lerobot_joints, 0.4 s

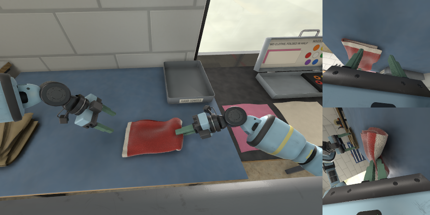R joints 55 49 -52 108 109 -49 -157, 420 -95 848, -1 90 -43, 0 -43 -90, 8. L joints -55 128 58 107 116 -40 -51, 475 180 875, 2 -53 -85, 100 3 0, 70. Torso joints 425. Base. Head -4 52. Camera 179 -5 1327, 62 -4 -79, -7 -100 0
{"right_j1.pos": 55.0, "right_j2.pos": 49.1, "right_j3.pos": -52.4, "right_j4.pos": 107.8, "right_j5.pos": 109.5, "right_j6.pos": -48.9, "right_j7.pos": -157.5, "right_grip.pos": 7, "left_j1.pos": -55.4, "left_j2.pos": 128.1, "left_j3.pos": 57.7, "left_j4.pos": 107.4, "left_j5.pos": 115.9, "left_j6.pos": -40.5, "left_j7.pos": -51.2, "left_grip.pos": 64, "t1.pos": 425.0, "forward.pos": 0.0, "left.pos": 0.0, "turn_left.pos": 0.0, "pan.pos": -3.9, "tilt.pos": 51.8}

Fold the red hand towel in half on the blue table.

{"right_j1.pos": 55.5, "right_j2.pos": 49.3, "right_j3.pos": -53.4, "right_j4.pos": 107.6, "right_j5.pos": 109.9, "right_j6.pos": -48.3, "right_j7.pos": -158.0, "right_grip.pos": 4, "left_j1.pos": -65.1, "left_j2.pos": 125.4, "left_j3.pos": 70.0, "left_j4.pos": 107.3, "left_j5.pos": 108.8, "left_j6.pos": -46.4, "left_j7.pos": -47.7, "left_grip.pos": 64, "t1.pos": 425.8, "forward.pos": 0.0, "left.pos": 0.2, "turn_left.pos": 0.0, "pan.pos": -3.9, "tilt.pos": 51.7}
